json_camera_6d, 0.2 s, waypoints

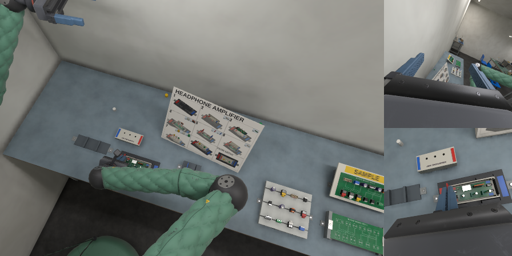R -319 138 1188, 15 -24 96, 95 29 -7, 2. L -309 -347 749, 99 15 7, -9 85 -52, 110. Camera 1230, 5 -39 -92
{"right": {"position": [-0.319, 0.138, 1.188], "rotation": [0.259, -0.926, -0.275, 0.955, 0.288, -0.071], "gripper": 0.002}, "left": {"position": [-0.309, -0.347, 0.749], "rotation": [0.137, -0.506, -0.852, -0.088, 0.850, -0.519], "gripper": 0.110}}

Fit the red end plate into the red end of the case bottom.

{"right": {"position": [-0.319, 0.140, 1.190], "rotation": [0.259, -0.926, -0.275, 0.955, 0.288, -0.071], "gripper": 0.000}, "left": {"position": [-0.310, -0.347, 0.750], "rotation": [0.136, -0.506, -0.852, -0.088, 0.850, -0.519], "gripper": 0.110}}
